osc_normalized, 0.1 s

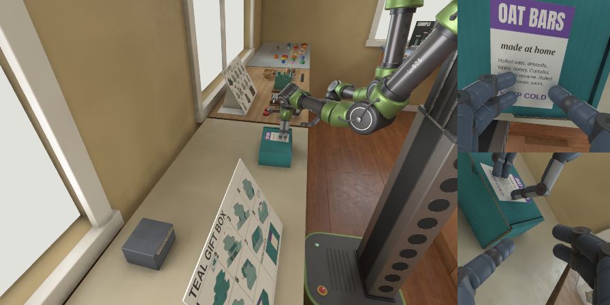R 327 -341 976, 89 38 -25, 41 -42 81, 40, tips 0 -29 146, 12 28 146, -12 28 147. L 414 -224 948, 3 -4 -100, -1 -100 4, 33, tips 0 24 146, 12 -27 148, -12 -25 148. Base. Camera 459 844 1554, 17 -81 -57, -98 -19 -3

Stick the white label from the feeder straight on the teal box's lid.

[-0.002, 0.003, 0.002, 0.000, 0.000, 0.000, 0.37, 0.000, 0.000, 0.000, 0.000, 0.000, 0.000, 0.000, 0.000, 0.000, -0.009, 0.015, -0.030, 0.007, 0.000, 0.000, 0.47, 0.000, 0.000, 0.000, 0.000, 0.022, -0.002, 0.000, 0.016, -0.005, 0.000, 0.000, 0.000]
